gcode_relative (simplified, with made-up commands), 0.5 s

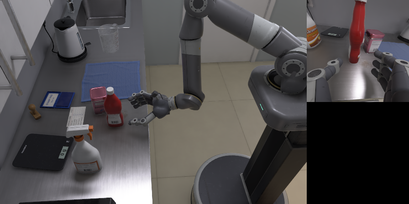R 644 -86 73, 92 -12 -36, -9 -99 9, 87, tips 0 -56 176, 30 54 178, 0 54 178, -30 54 178. Camera 595 714 963, -3 -69 -72, -100 6 -1

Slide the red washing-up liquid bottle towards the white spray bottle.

G91 G1 X1.6 Y6.1 Z-4.6 A3.9 B-5.7 C3.9 S87.9
